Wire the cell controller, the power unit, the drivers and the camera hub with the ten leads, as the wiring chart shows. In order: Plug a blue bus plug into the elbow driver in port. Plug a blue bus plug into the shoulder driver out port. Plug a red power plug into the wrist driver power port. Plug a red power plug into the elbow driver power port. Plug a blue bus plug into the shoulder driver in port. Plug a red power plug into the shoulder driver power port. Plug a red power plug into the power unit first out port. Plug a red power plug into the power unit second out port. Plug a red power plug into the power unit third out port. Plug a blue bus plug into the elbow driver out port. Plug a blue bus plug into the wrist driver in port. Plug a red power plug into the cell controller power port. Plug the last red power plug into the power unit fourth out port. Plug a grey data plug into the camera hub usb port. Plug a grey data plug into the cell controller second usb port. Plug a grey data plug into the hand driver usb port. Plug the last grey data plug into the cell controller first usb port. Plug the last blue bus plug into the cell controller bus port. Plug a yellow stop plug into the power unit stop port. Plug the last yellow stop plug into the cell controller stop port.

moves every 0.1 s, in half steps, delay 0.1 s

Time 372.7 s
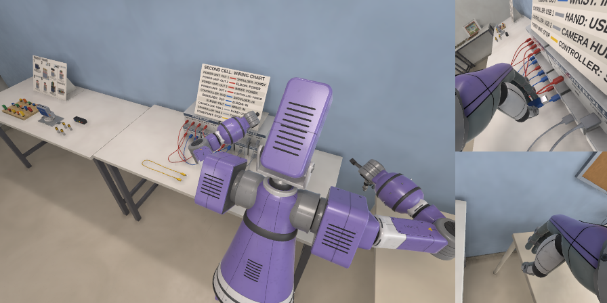C544 R651731431498600509590498543025t515527624i524567625m507566625r490541566e657683345 L503738522503599511590502457010t514465624i524441625m507440625r490457556e466700459

hold
hold
hold
L499504497
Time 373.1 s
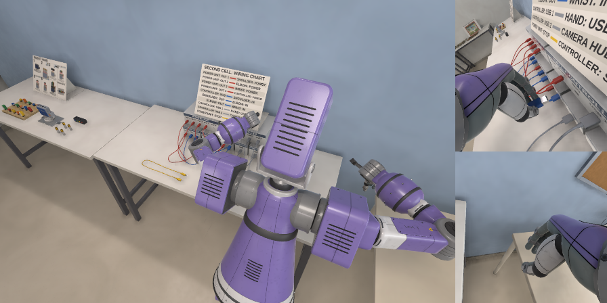C544 R651731431498600509590498543025t515527624i524567625m507566625r490541566e657683345 L503738522503599511590502457010t514465624i524441625m507440625r490457556e466700459

L496512495
L497528498
L497544501
L501544503t502481493m499512495
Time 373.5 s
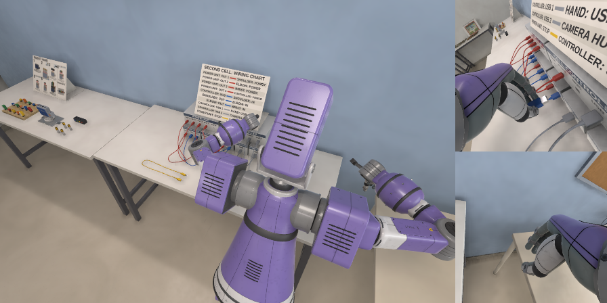C544 R651731431498600509590498543025t515527624i524567625m507566625r490541566e657683345 L503744522503599511590502457010t514465624i524441625m507440625r490457556e466703458

L502532504
L502516504
hold
hold
